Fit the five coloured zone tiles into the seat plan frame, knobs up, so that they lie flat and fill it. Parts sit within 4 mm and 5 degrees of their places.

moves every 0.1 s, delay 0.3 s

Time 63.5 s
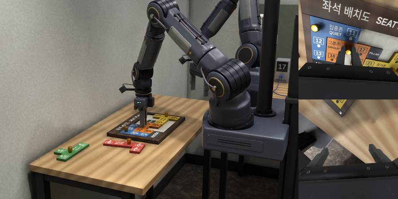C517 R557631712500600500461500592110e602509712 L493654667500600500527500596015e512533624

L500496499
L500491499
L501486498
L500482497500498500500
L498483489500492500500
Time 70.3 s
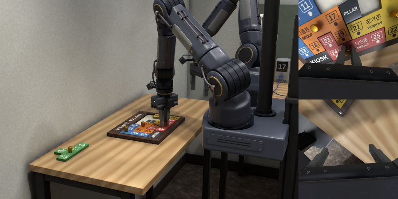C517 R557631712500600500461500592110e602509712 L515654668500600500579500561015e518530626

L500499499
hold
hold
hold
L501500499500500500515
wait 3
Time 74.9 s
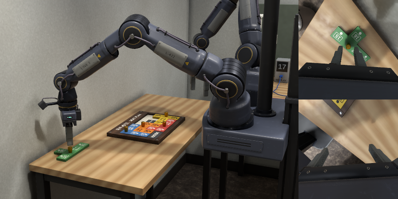C517 R557631712500600500461500592110e602509712 L427649604500600500473500596030e489545586

L501516500500500500470
L502510500
hold
hold
hold
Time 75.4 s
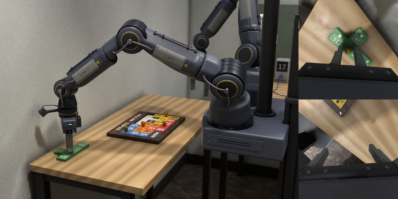C517 R556631712500600500461500592110e602509712 L427656604500600500473500596030e487549587

hold
hold
hold
L501490500
L501481501500501500500
L505471506500507500500e508483496
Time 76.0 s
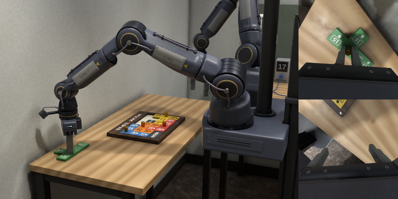C517 R557631712500600500461500592110e602509712 L427657604500600500473500596015e487550587

L511469513500515500500
L520476526500528500500
L529489539500540500500
L537496549500547500500
L539498552500548500500
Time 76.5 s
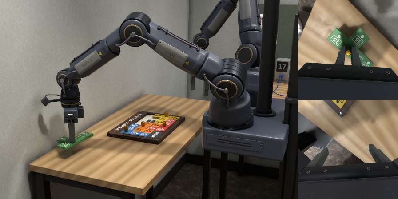C517 R557631712500600500461500592110e602509712 L430646608500600500487500599015e490543586

L540499553500550500500
L540499553500550499500
L541499554501551499500
L540499552501549500500
L541500553500550500500
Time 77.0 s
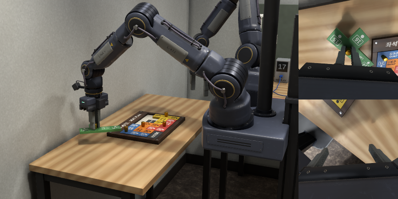C517 R557631712500600500461500592110e602509712 L449644635500600500569500573015e495537592

L540499553500550500500
L540499553500550500500
L540499552501549500500
L540499552501549500500
L539500552501549500500e504520532
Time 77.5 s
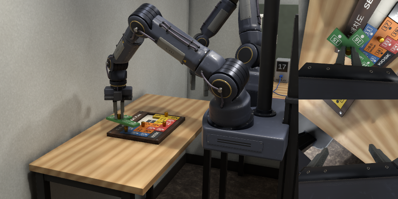C517 R557631712500600500461500592110e602509712 L470644663500600500599500489015e497539605

L537502550501548500500e505523532
L535506545500546500500
L525511531500534500500
L516515519501522500500
L507513508501511500500
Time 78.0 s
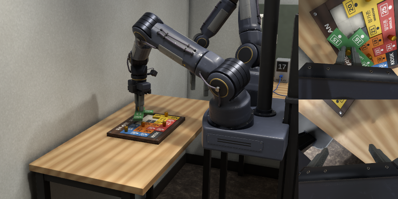C517 R557631712500600500461500592110e602509712 L490645691501600500554500416015e500547621

L502508502
L500503500
hold
hold
L500499498
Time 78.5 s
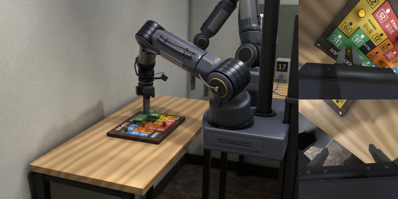C517 R557631712500600500461500592110e602509712 L496651698501600500527500404015e502555629

hold
hold
L500499498
hold
L500499498
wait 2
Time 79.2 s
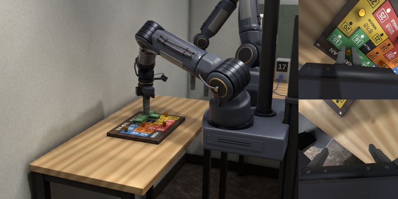C517 R557631712500600500461500592110e602509712 L496651698501600500528500404015e502555629

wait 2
L500500499
L500502499
L500503499
L501504499
L501505499
L500505499
L500504499
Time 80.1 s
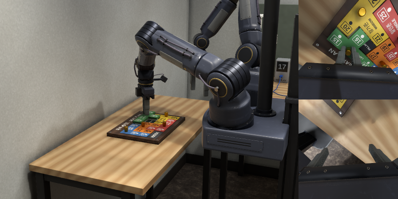C517 R557631712500600500461500592110e602509712 L496652698501600500528500404015e502556630

L500503499
hold
hold
L501501499500500500515
hold
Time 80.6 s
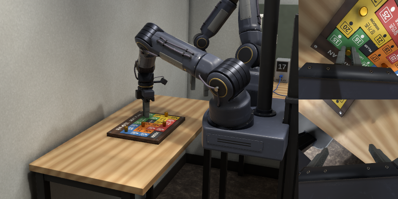C517 R557631712500600500461500592110e602509712 L496655698501600500528500404015e501557630

hold
hold
hold
hold
L501495499
L500489499
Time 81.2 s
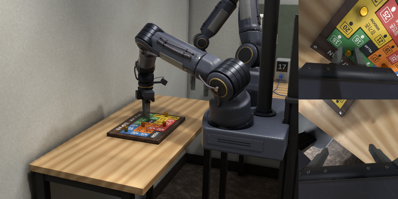C517 R557631712500600500461500592110e602509712 L496655698500600500528500404030e502557630

L502477495
L506462487
L512451477500500500540
L516448468500500500540
L516457469500500500540
L512472477500500500540
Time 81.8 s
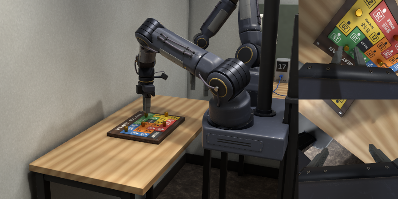C517 R557631712500600500461500592110e602509712 L497646696500600500528500404030e502551627

L506486487499500500540
L502494494499500499540
L501498499500500499540
L501499499500500500500
L501500499
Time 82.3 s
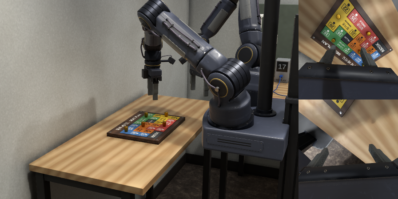C517 R557631712500600500461500592110e602509712 L503628684500600500528500404070e504534614

hold
hold
hold
hold
hold
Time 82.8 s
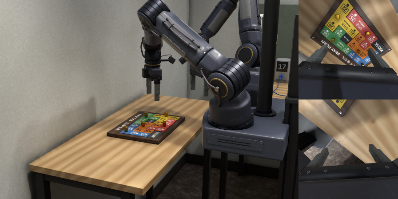C517 R557631712500600500461500592110e602509712 L503628684500600500528500404110e504534614

hold
hold
hold
hold
hold
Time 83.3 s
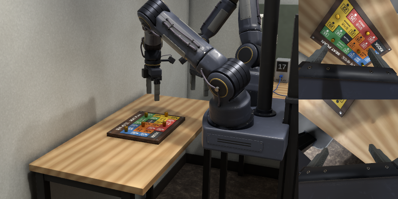C517 R557631712500600500461500592110e602509712 L503628684500600500528500404110e504534614

hold
hold
hold
hold
hold
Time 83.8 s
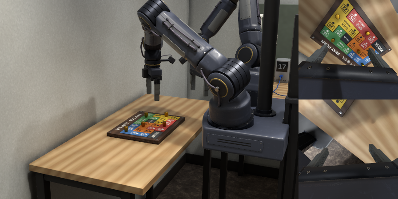C517 R557631712500600500461500592110e602509712 L503628684500600500528500404110e504534614

done
